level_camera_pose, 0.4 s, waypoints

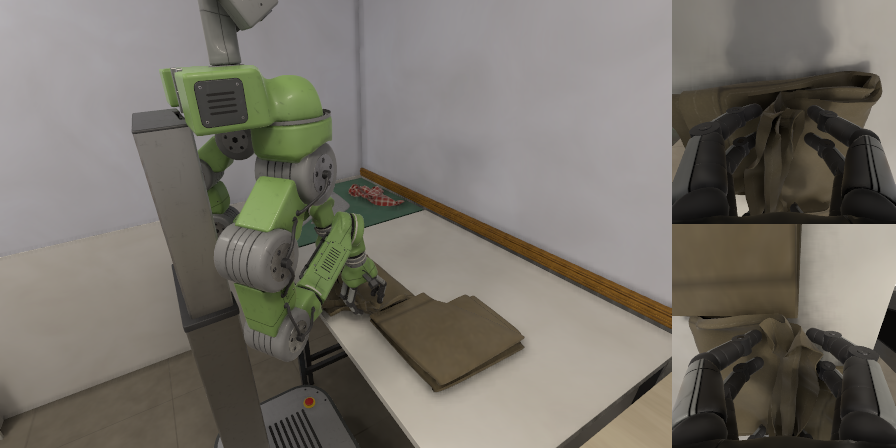R 50 640 788, 18 98 9, -87 20 -45, 48, tips 18 -32 147, 18 33 146, -18 33 146, -18 -33 146. L -28 639 961, 19 98 10, 87 -21 45, 50, tips 18 33 147, 18 -33 147, -18 -33 147, -18 33 147. Base. Camera 684, -3 44 90, 100 6 0
R512660447518598509413520455048t500500500i500500500m500500500r500500500 L493660490519598510587479545050t500500500i500500500m500500500r500500500 B500500500

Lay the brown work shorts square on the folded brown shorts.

R507659444492600496412491454051t500499500i500502500 L487659487493600496588508546051i500499500
